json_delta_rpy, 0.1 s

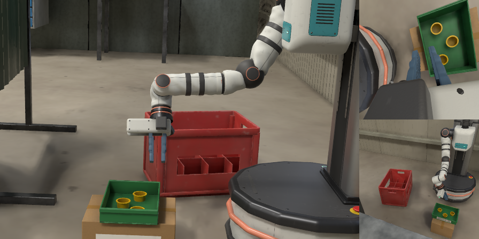R 451 -22 302, -4 54 -84, 100 2 -3, 22. Camera 428 1570 816, -2 -97 -24, -100 1 4

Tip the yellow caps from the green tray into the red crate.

{"arm": {"position": {"x": 0.3, "y": 0.0, "z": -8.4}}}
